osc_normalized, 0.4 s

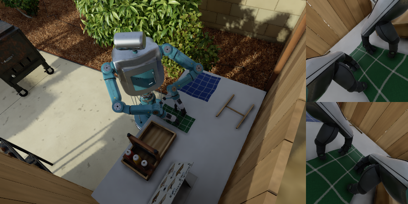R 502 99 15, -9 9 -99, 69 73 1, 48, tips 15 15 124, 24 79 126, 7 78 124. L 443 182 16, 6 -11 -99, -92 -40 -1, 48, tips 15 -15 124, 21 -78 125, 4 -78 125. Base. Camera 1199 -107 1330, -58 7 -81, 32 94 -15

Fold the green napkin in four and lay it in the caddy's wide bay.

[0.000, 0.000, 0.000, 0.000, 0.000, 0.000, 0.25, -0.001, 0.039, 0.000, 0.000, -0.047, -0.003, -0.001, -0.031, 0.001, 0.000, 0.000, 0.000, 0.000, 0.000, 0.000, 0.20, -0.002, -0.028, 0.000, 0.000, 0.029, 0.000, 0.000, 0.026, -0.005, 0.000, 0.000, 0.000]
